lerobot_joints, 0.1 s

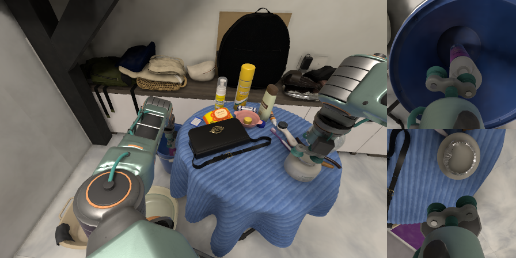R joints 133 -17 56 69 58 -54 153, 523 100 690, 0 1 -100, 45 -89 -1, 40. L joints 80 48 -7 44 -19 -37 94, 431 708 267, 0 0 -100, 78 62 0, 0. Torso joints 266. Camera 101 65 1071, 45 56 -70, 78 -62 0
{"right_j1.pos": 132.5, "right_j2.pos": -17.0, "right_j3.pos": 55.9, "right_j4.pos": 68.9, "right_j5.pos": 57.6, "right_j6.pos": -54.0, "right_j7.pos": 152.8, "right_grip.pos": 100, "left_j1.pos": 79.8, "left_j2.pos": 47.9, "left_j3.pos": -7.4, "left_j4.pos": 44.0, "left_j5.pos": -18.9, "left_j6.pos": -37.1, "left_j7.pos": 93.6, "left_grip.pos": 0, "t1.pos": 265.9}

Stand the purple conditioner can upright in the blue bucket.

{"right_j1.pos": 133.6, "right_j2.pos": -17.1, "right_j3.pos": 55.7, "right_j4.pos": 68.3, "right_j5.pos": 57.8, "right_j6.pos": -55.4, "right_j7.pos": 152.3, "right_grip.pos": 100, "left_j1.pos": 81.8, "left_j2.pos": 48.1, "left_j3.pos": -8.2, "left_j4.pos": 44.8, "left_j5.pos": -18.6, "left_j6.pos": -39.4, "left_j7.pos": 93.1, "left_grip.pos": 0, "t1.pos": 244.8}
